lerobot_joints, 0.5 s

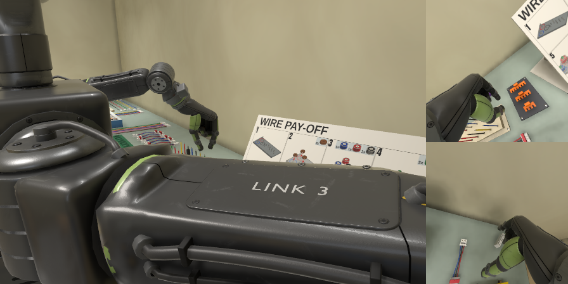R joints 94 55 -83 93 -119 81 -119, 579 -331 189, 0 0 -100, 92 -38 0, 65, tips 15 -9 124, 15 99 126, 6 43 74, -10 40 66, -22 39 60. L joints 61 91 -51 123 74 -67 36, 421 386 170, 2 0 -100, -100 -1 -2, 5, tips 15 -32 124, 15 -61 125, 6 -44 74, -10 -40 65, -22 -39 59. Torso joints 357. Base. Camera 44 -516 424, 39 89 -24, 91 -42 -5
{"right_j1.pos": 94.1, "right_j2.pos": 55.2, "right_j3.pos": -83.0, "right_j4.pos": 93.1, "right_j5.pos": -119.3, "right_j6.pos": 81.2, "right_j7.pos": -119.4, "right_grip.pos": 68, "right_thumb_x.pos": 15.1, "right_thumb_y.pos": -8.9, "right_thumb_z.pos": 123.8, "right_index_x.pos": 15.4, "right_index_y.pos": 99.1, "right_index_z.pos": 125.8, "right_middle_x.pos": 6.0, "right_middle_y.pos": 43.3, "right_middle_z.pos": 74.5, "right_ring_x.pos": -9.7, "right_ring_y.pos": 40.0, "right_ring_z.pos": 66.0, "right_little_x.pos": -21.5, "right_little_y.pos": 39.2, "right_little_z.pos": 59.7, "left_j1.pos": 61.2, "left_j2.pos": 90.7, "left_j3.pos": -51.1, "left_j4.pos": 122.6, "left_j5.pos": 73.9, "left_j6.pos": -66.6, "left_j7.pos": 36.1, "left_grip.pos": 5, "left_thumb_x.pos": 14.8, "left_thumb_y.pos": -32.1, "left_thumb_z.pos": 124.2, "left_index_x.pos": 15.5, "left_index_y.pos": -60.8, "left_index_z.pos": 125.2, "left_middle_x.pos": 6.3, "left_middle_y.pos": -43.6, "left_middle_z.pos": 73.6, "left_ring_x.pos": -9.8, "left_ring_y.pos": -40.1, "left_ring_z.pos": 65.2, "left_little_x.pos": -21.5, "left_little_y.pos": -39.2, "left_little_z.pos": 59.0, "t1.pos": 356.7, "forward.pos": 0.0, "left.pos": 0.0, "turn_left.pos": 0.0}

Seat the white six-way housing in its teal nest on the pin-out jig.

{"right_j1.pos": 85.4, "right_j2.pos": 53.2, "right_j3.pos": -84.9, "right_j4.pos": 70.3, "right_j5.pos": -122.8, "right_j6.pos": 66.5, "right_j7.pos": -124.1, "right_grip.pos": 68, "right_thumb_x.pos": 15.1, "right_thumb_y.pos": -9.0, "right_thumb_z.pos": 123.8, "right_index_x.pos": 15.4, "right_index_y.pos": 102.2, "right_index_z.pos": 124.8, "right_middle_x.pos": 6.0, "right_middle_y.pos": 43.4, "right_middle_z.pos": 74.7, "right_ring_x.pos": -9.8, "right_ring_y.pos": 40.0, "right_ring_z.pos": 66.6, "right_little_x.pos": -20.5, "right_little_y.pos": 39.2, "right_little_z.pos": 59.7, "left_j1.pos": 61.2, "left_j2.pos": 90.8, "left_j3.pos": -51.1, "left_j4.pos": 122.6, "left_j5.pos": 73.9, "left_j6.pos": -66.6, "left_j7.pos": 36.1, "left_grip.pos": 6, "left_thumb_x.pos": 15.1, "left_thumb_y.pos": -31.4, "left_thumb_z.pos": 124.7, "left_index_x.pos": 15.3, "left_index_y.pos": -61.6, "left_index_z.pos": 125.3, "left_middle_x.pos": 6.3, "left_middle_y.pos": -43.5, "left_middle_z.pos": 74.5, "left_ring_x.pos": -9.9, "left_ring_y.pos": -40.2, "left_ring_z.pos": 66.6, "left_little_x.pos": -21.2, "left_little_y.pos": -39.5, "left_little_z.pos": 58.8, "t1.pos": 356.6, "forward.pos": -0.1, "left.pos": 0.2, "turn_left.pos": 0.0}
